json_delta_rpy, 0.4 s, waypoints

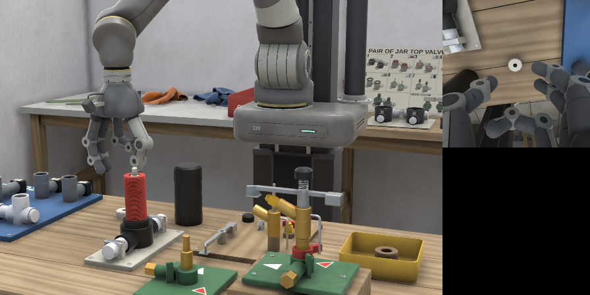R 427 -255 122, 0 0 -100, -25 -97 0, 60, tips 0 -43 176, 30 32 178, 0 40 178, -30 -25 119. Camera 1680 459 456, -91 -35 -21, -36 93 -1

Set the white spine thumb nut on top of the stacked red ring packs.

{"arm": {"position": {"x": -0.3, "y": 4.0, "z": -96.1}, "rotation": {"roll": -0.2, "pitch": -0.2, "yaw": 0.1}, "thumb": {"thumb_x": 0.0, "thumb_y": 0.3, "thumb_z": 0.0}, "index": {"index_x": 0.0, "index_y": 0.4, "index_z": 0.5}, "middle": {"middle_x": 0.0, "middle_y": 0.1, "middle_z": -0.1}, "ring": {"ring_x": 0.0, "ring_y": 0.3, "ring_z": -0.5}}}
